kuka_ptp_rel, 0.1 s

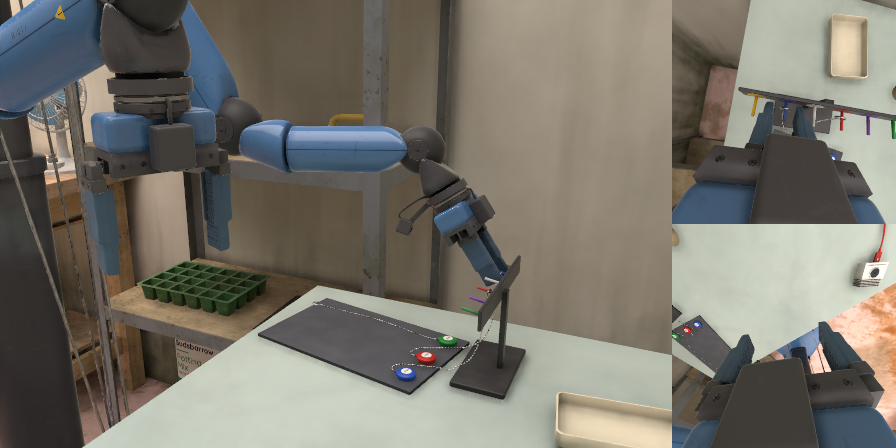R joints -24 48 62 0 -110 24, 633 30 303, 0 0 -100, 0 -100 0, 94. L joints 37 24 68 8 -58 -14, 596 566 137, 52 24 -82, 42 -91 0, 30. Torso joints 801. Camera 1145 -164 478, -76 58 -28, 61 79 -1

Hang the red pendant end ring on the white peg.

R: PTP_REL {A1 0.00, A2 0.02, A3 -0.06, A4 0.00, A5 0.03, A6 0.00}
L: PTP_REL {A1 -0.03, A2 0.10, A3 -0.20, A4 -0.01, A5 0.09, A6 0.02}
